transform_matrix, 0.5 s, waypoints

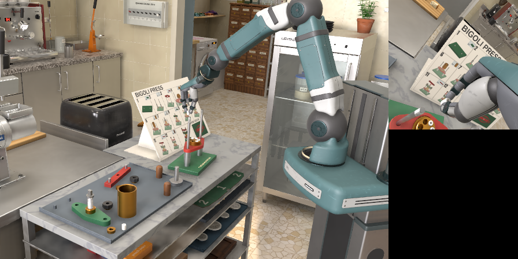R 368 -440 233, 0 0 -100, 55 -84 0, 0, tips 15 36 124, 16 57 125, 6 44 64. Base. Camera 754 992 670, -26 -91 -33, -96 26 6
matrix: 0.837 0.547 0.003 0.368 0.547 -0.837 0.002 -0.440 0.003 0.000 -1.000 0.233; gripper: 0.000; thumb: 0.015 0.036 0.124; index: 0.016 0.057 0.125; middle: 0.006 0.044 0.064
base: 0.000 0.000 0.000

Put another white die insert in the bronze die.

matrix: 0.857 0.515 0.003 0.348 0.515 -0.857 0.000 -0.451 0.003 0.002 -1.000 0.145; thumb: 0.016 0.047 0.120; index: 0.018 0.045 0.121
